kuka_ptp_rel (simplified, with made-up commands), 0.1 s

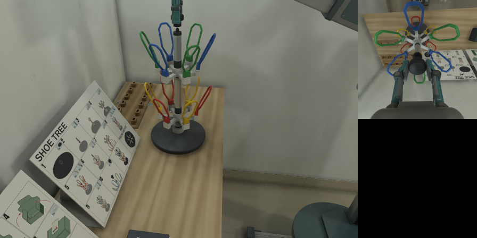R joints 5 109 161 161 0 -109 -5, 786 -68 493, 0 0 -100, 0 100 0, 40. Torso joints 705. Base. Camera 652 834 749, 12 -80 -59, -99 -14 -1

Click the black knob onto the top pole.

PTP_REL {A1 -0.01, A2 -0.16, A3 -0.3, A4 -0.3, A5 0.00, A6 0.16, A7 0.01}
GRIP(29.9)
